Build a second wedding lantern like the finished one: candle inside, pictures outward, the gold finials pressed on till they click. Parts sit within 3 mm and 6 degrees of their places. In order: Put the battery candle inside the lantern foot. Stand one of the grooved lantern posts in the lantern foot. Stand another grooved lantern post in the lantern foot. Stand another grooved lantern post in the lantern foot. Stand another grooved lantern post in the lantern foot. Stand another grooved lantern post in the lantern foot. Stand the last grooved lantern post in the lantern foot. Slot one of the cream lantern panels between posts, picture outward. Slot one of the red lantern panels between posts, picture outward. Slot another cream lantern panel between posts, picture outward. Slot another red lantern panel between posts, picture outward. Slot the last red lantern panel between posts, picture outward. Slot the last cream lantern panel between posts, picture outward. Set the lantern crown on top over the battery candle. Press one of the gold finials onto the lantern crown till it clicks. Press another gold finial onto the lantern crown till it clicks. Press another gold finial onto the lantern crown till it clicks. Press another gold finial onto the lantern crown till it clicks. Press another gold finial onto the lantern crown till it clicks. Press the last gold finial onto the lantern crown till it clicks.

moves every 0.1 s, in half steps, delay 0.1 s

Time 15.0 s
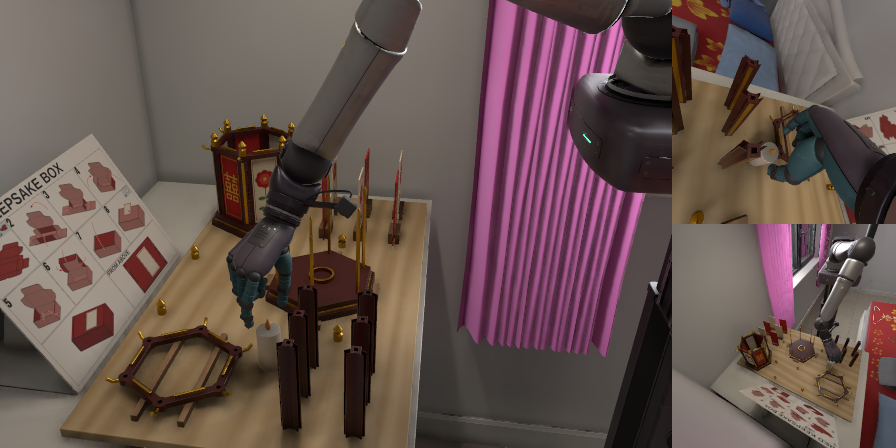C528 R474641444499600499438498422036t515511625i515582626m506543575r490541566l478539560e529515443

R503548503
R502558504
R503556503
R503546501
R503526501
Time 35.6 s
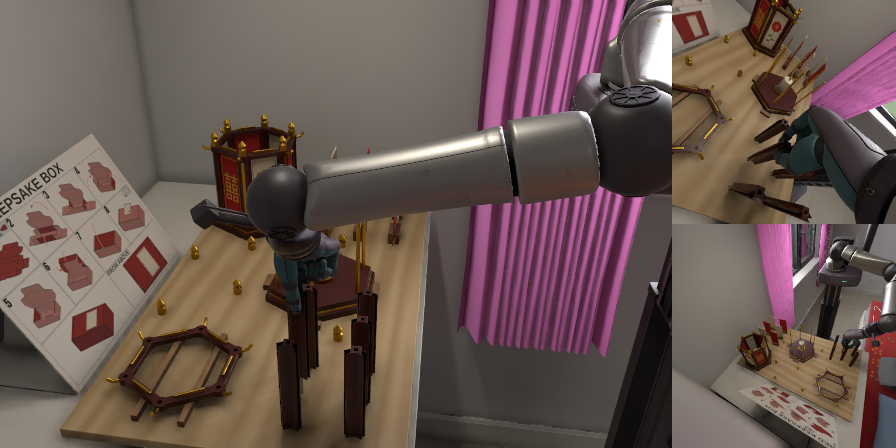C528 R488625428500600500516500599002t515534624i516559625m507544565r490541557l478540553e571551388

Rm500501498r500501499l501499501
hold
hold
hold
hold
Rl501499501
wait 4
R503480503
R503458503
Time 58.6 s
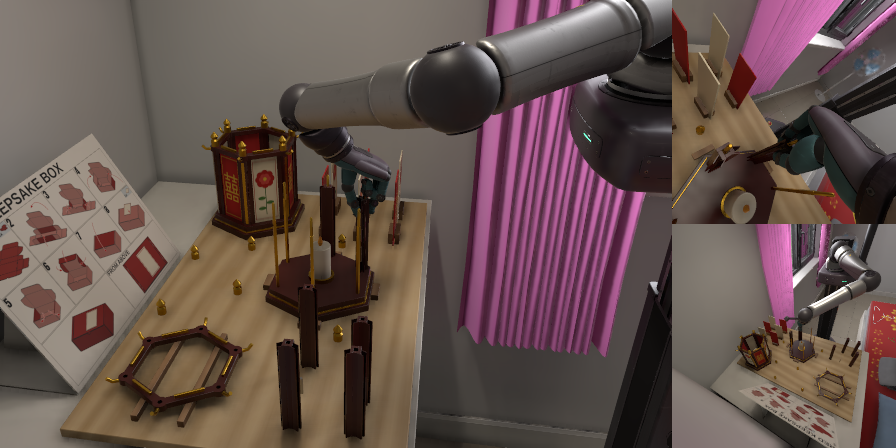C528 R513629504501600500595499533005t515531625i517559626m506544563r490542557l479540552e535549423

Rt501490499i499513499m500497504r500500504l500498503
Rt500494500i499509500m500499507r500499503l500499505
Rm500500506
R503494501t500501500m500501506r500499505l500501503
R503484501i500499500m500500502l501500502
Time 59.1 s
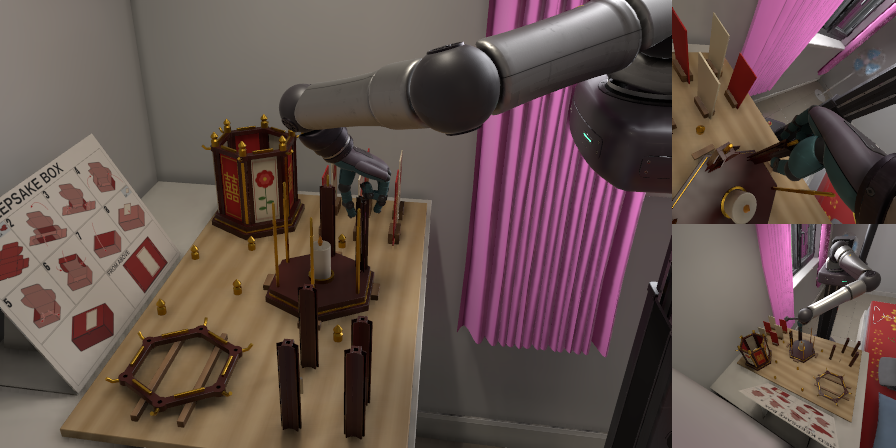C528 R513629504501600500595499533020t515522625i515571625m506543570r490541560l478539557e535549423

R503466501m500500502
R503436503m500500502r500500502l501500501e500472491
R503408503l500500501e502456486
R503384501e502442486
R503374501e503438488
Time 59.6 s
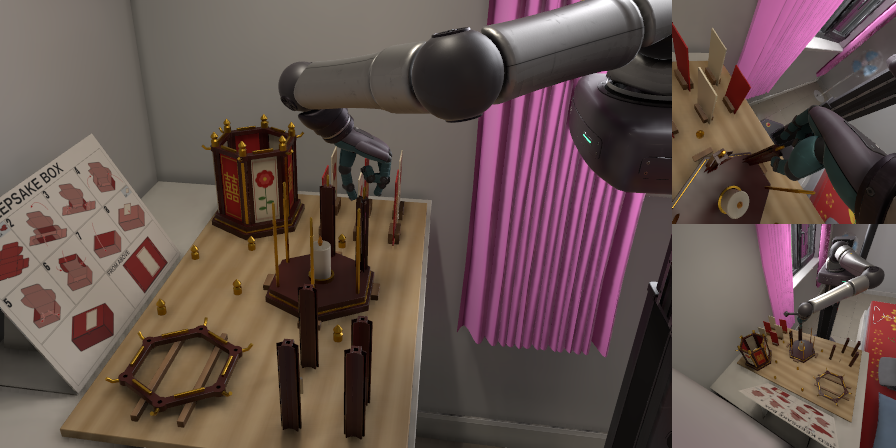C528 R513620504501600500594499533019t515523624i515571625m506543573r490540565l479539559e535545422

R503384503
R503404503
R503432503
R503454501
hold
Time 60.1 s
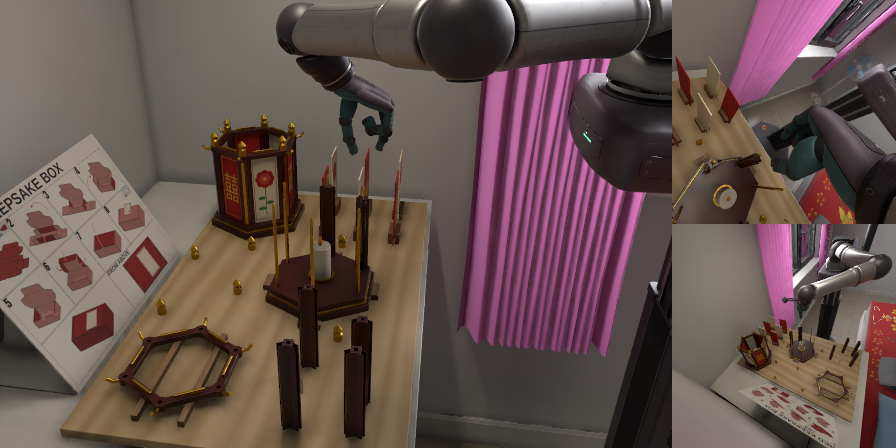C528 R513597504501600500594499533019t515523624i515571625m506543574r490540566l479539560e536533419

hold
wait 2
R501498502
R490498491500494500500
R468498466500484500500e513510479
R435498428501466502500e530514454
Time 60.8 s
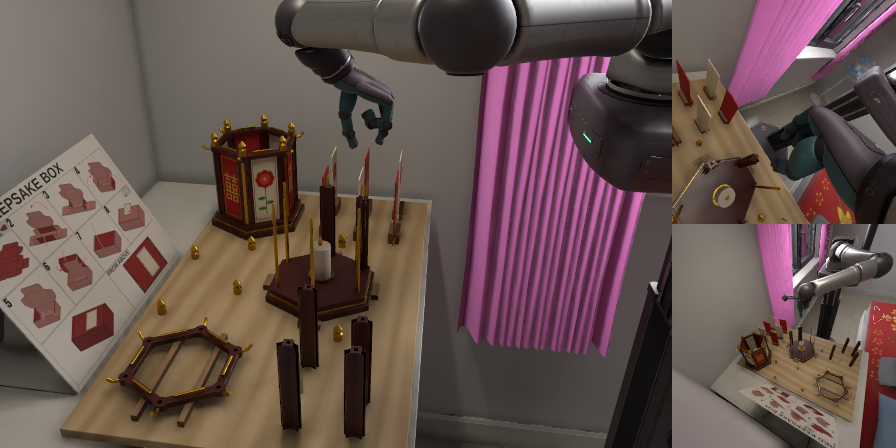C528 R513595504501600500594499533019t515523624i515571625m506543574r490540566l479539560e536531419

R408498381499450503500e545520434
R389496332499434503500e564520417
R387496288499422503500e583522405
R399498250499412503500e596520401
R422496228499410503500
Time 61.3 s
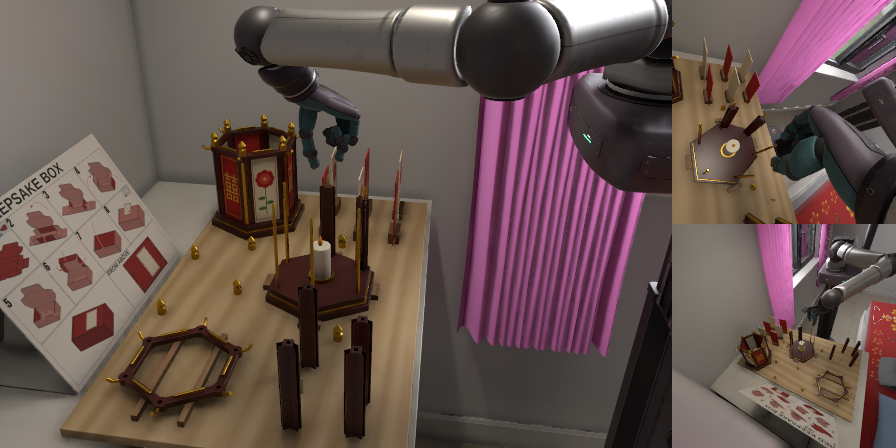C528 R494595478500600500577500564019t515523624i515571625m506543574r490540566l479539560e546535406

R452500226498414501500
R482500246500422500500
R503502283500436500500
R513502337500452500500
R513500400497470499500
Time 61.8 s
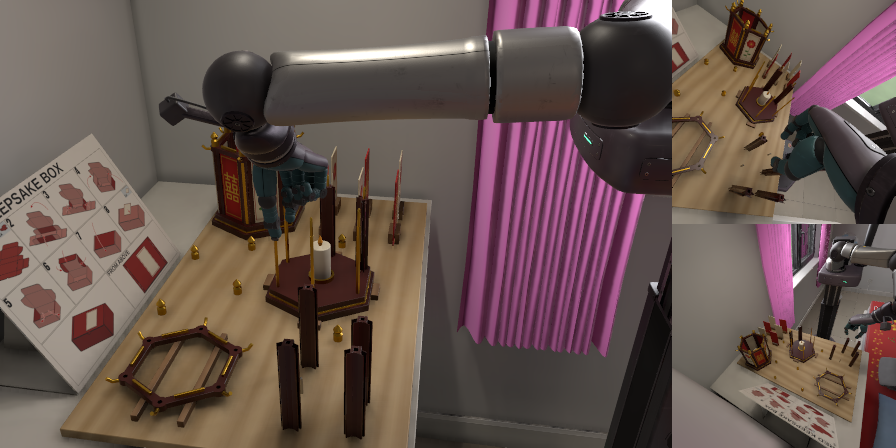C528 R484595424500600501528499596018t515523624i515570625m506543574r490540566l479539560e567535389

R508500455
hold
hold
R503498501
hold
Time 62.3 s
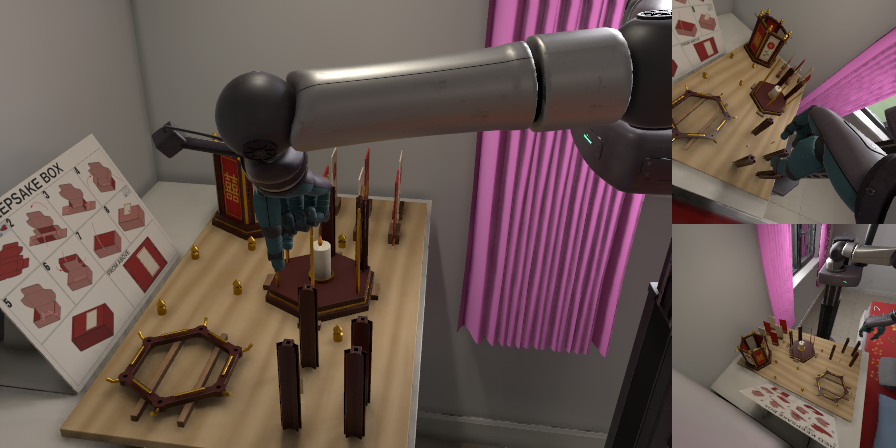C528 R485595411500600500515500599018t515523624i515570625m506543574r490540566l479539560e572534386

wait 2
R503502503
R503526503
R503556503
R503592501e498594505
R501618502e496610511
R503624503e493604514
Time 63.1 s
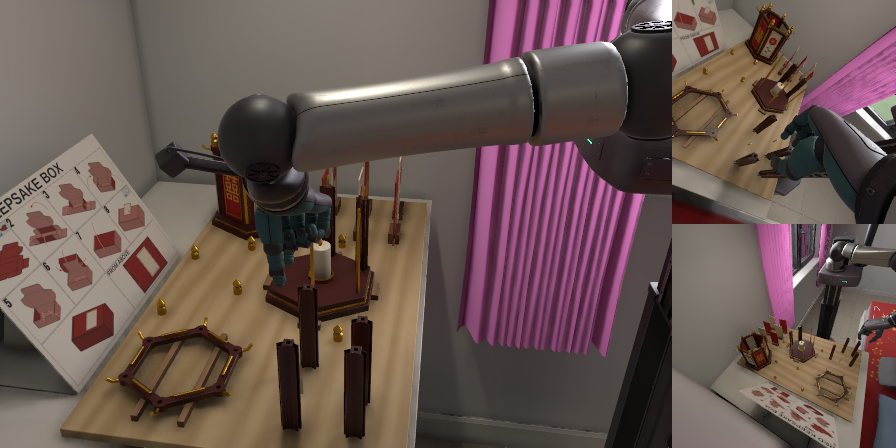C528 R485603411500600500515500599018t515523624i515570625m506543574r490540566l479539560e571538387

R503614503
R503586503
R503560501
R503532501
hold
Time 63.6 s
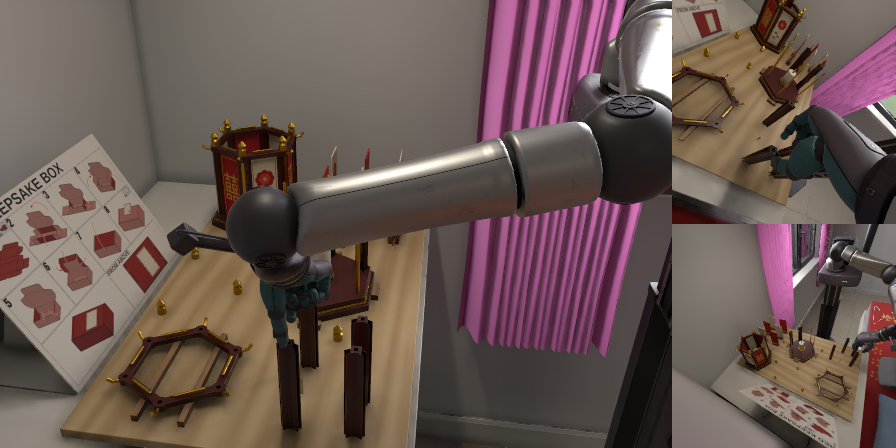C528 R485624411500600500515500599018t515523624i515570625m506543574r490540566l479539560e570554389

hold
hold
hold
R502516504501500502500t500505500i500495500
R502532504501502502500
R502542505t500505500i500495500
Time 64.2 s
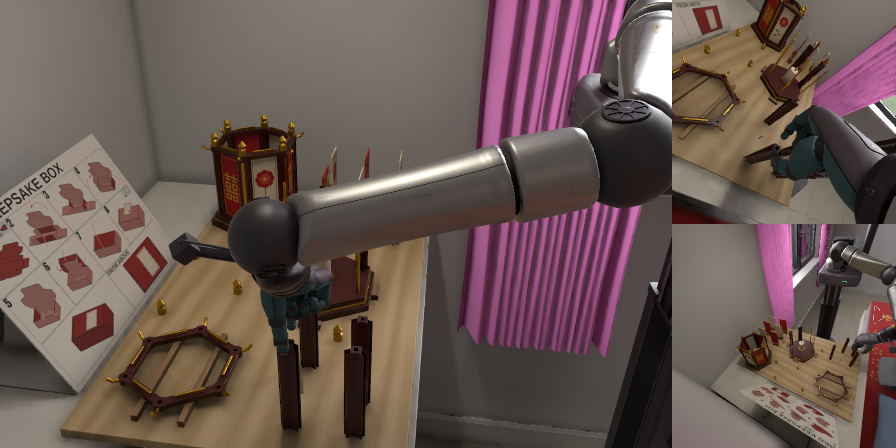C528 R485627411500600500515500599017t515524624i515570625m506543574r490540566l479539560e570555390

R503538503t500505500i500495500
R503526503t500504500i500495500
Rt500504500i500495500
Rt500504500i501494500
R503500501t500504500i501494500
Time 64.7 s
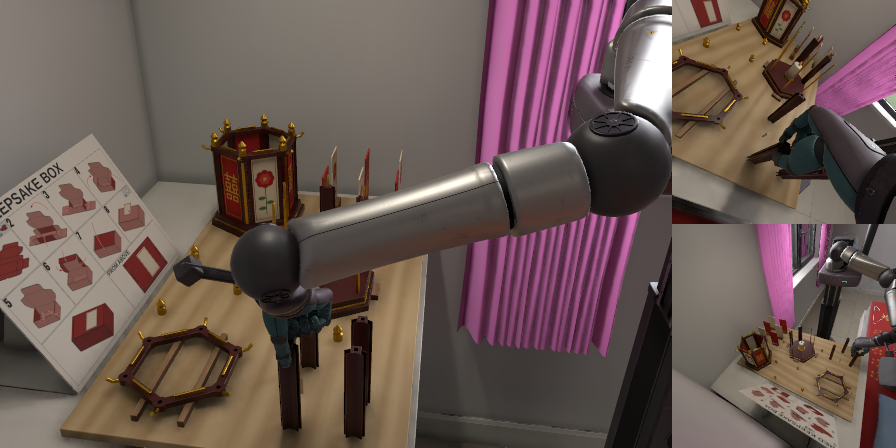C528 R485634412500600500516500599006t515532624i515562626m506543574r490540566l479539560e569558391

Rt500505500i501494500
Rt500504499i500496499
Rt500508497i501492497m500500498r500500498l500500498
R503498501t500509497i501492496m500500497r500500497l501500497
R503488501t501511497i502489497
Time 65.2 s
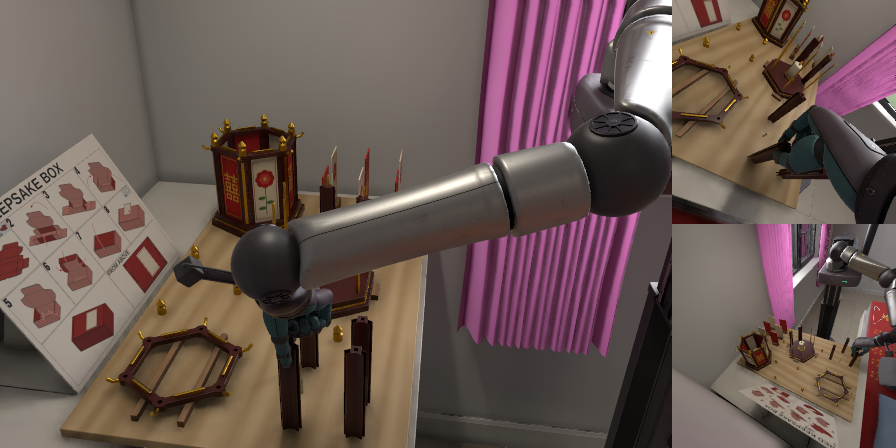C528 R485634412500600500516500599003t515533625i516559626m506543574r490540566l479539560e569558391

R502476504m500500497r500500497l501501497
R502462504m500500497r500500497e504488494
R503452503e508488492
R503454501m500500497r500500497l500500498e506486493
R503464501
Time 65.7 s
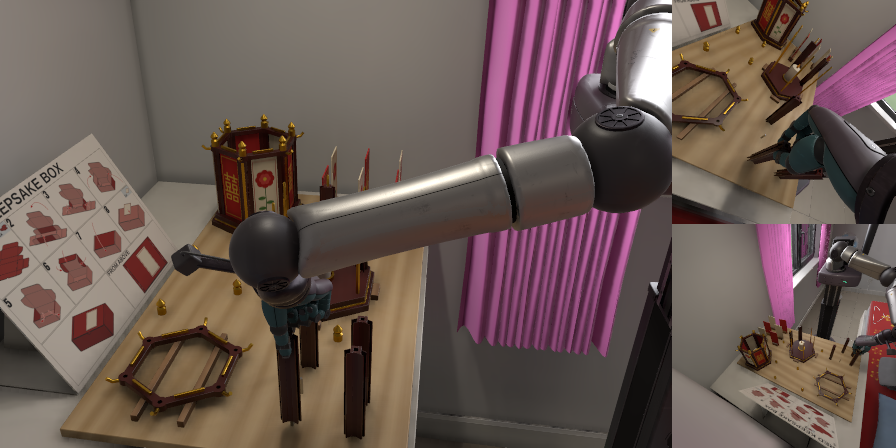C528 R485629412500600500516500599002t515534625i516558626m507543569r490540561l479540555e570556390

R503478501i501490496m500500497r500501497l500500498
hold
Rm500500497l500501498
hold
Rm500501498r499501499
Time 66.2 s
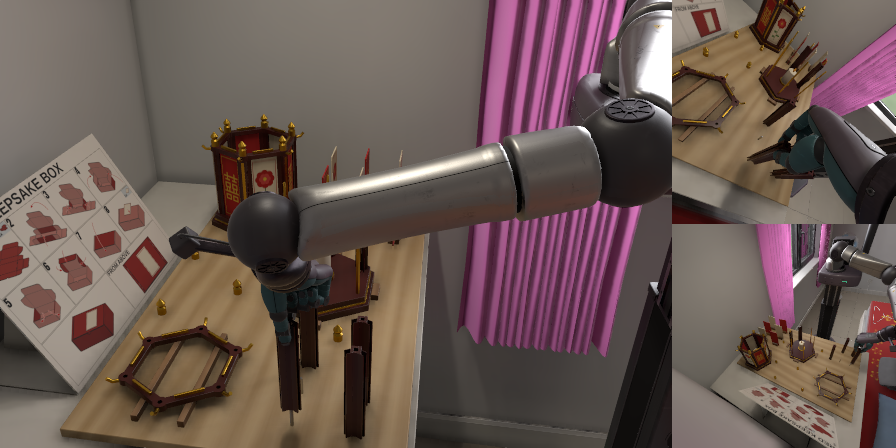C528 R485625412500600500516500599002t515534625i516558626m507543565r491541558l479540553e571554389

hold
Rl501499501
hold
hold
hold
hold
Rl501500501
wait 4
R502484504
R501464506500498500500
R499432518500488500500
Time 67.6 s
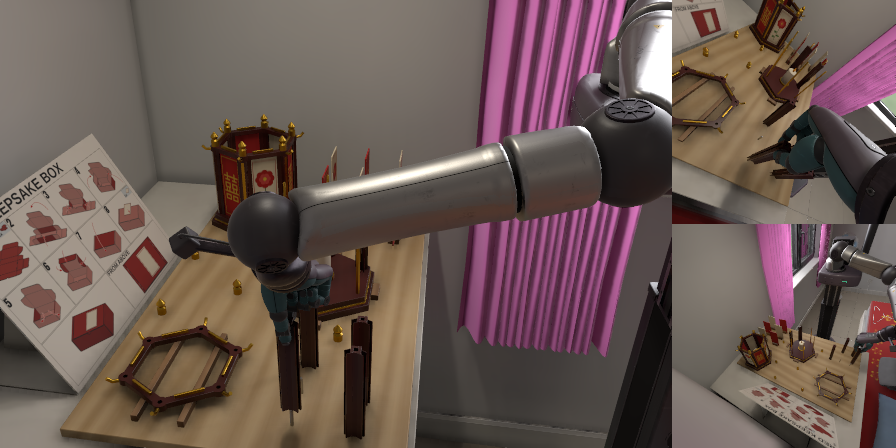C528 R485625412500600500516500599002t515534625i516558626m507544563r490542557l479540553e571554389

R497404534500476500500
R494384562500454500500e544452472
R490378587500432500500e553448470
R487388610500416500500e548442475
R486402622501406502500e533424481
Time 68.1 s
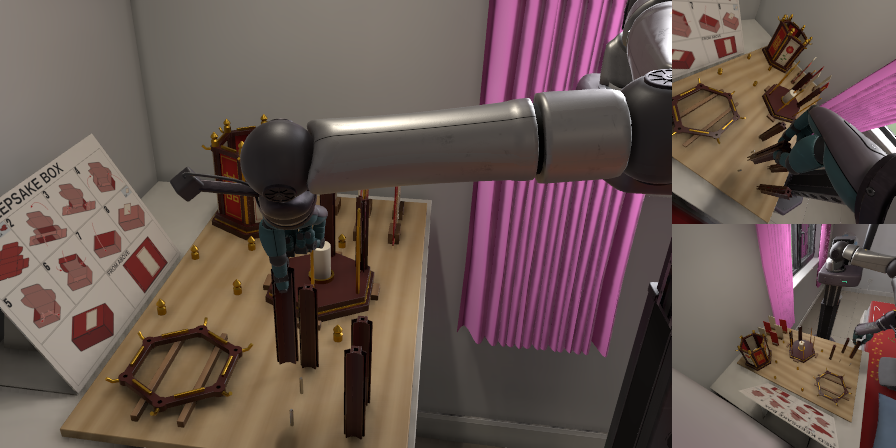C528 R484609418500600500499500600002t515534625i516558626m507544563r490542557l479540553e576545385

R485420625503404501500e513406494
R485434620503406501500e491386508
R486444613503412501500e467364530
R488450606502420504500e454350549
R490454601502424504500
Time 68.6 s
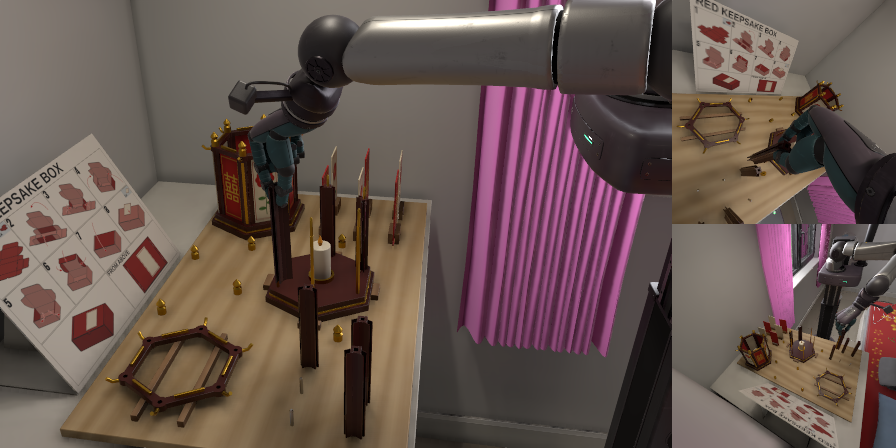C528 R480590443501600499434502575002t515534625i516558626m507544563r490542557l479540553e578525385

R491456598502426504500e435328605
R490456596501428502500
R489454599501426502500
R486452607501416502500
R483454615502408504500
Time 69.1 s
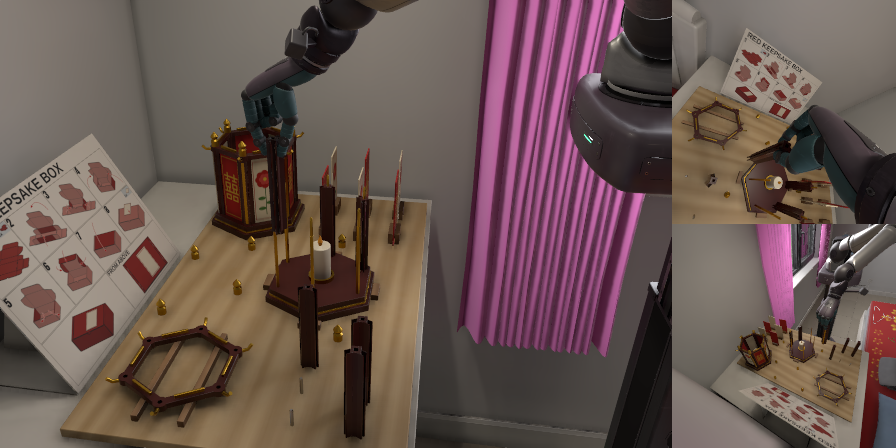C528 R477581463501600499405501532002t515534625i516558626m507544563r490542557l479540553e564492405

R483464615502408504500
R486482607502418504500
R492510580501438502500
R497532552501458502500
R501542526
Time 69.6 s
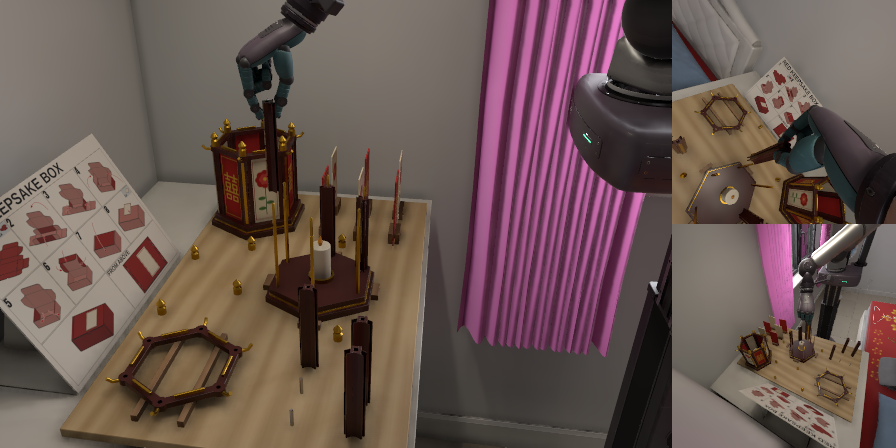C528 R473576485500600500403500474002t515534625i516558626m507544563r490542557l479540553e548484434

R503536512498490501500
R504524505
hold
hold
hold
